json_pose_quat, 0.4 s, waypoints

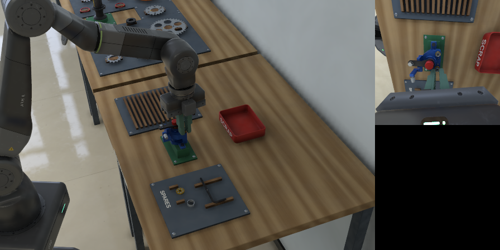R 528 171 83, 0 -1 -100, 84 54 0, 9. Base. Camera 662 -853 941, -9 77 -63, 100 8 -5
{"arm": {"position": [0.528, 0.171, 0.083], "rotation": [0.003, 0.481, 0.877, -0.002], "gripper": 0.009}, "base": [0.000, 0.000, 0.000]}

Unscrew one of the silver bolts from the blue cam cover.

{"arm": {"position": [0.532, 0.177, 0.084], "rotation": [0.003, 0.048, 0.999, -0.001], "gripper": 0.000}}
